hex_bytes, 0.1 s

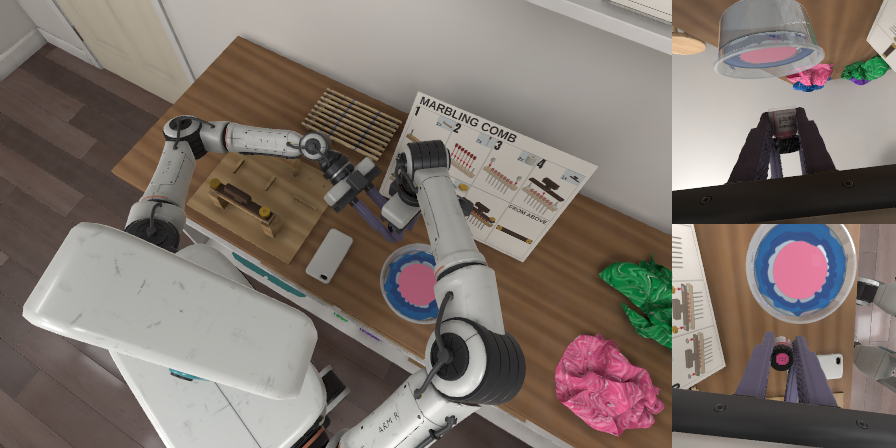R 144 781 319, 3 100 -3, -68 0 -73, 25. L 134 818 329, 68 32 -66, 69 0 72, 28. Base. Camera 993, 0 92 39, 100 0 0

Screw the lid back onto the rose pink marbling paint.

800800800800800800AC7800800800800800800FFF800800800
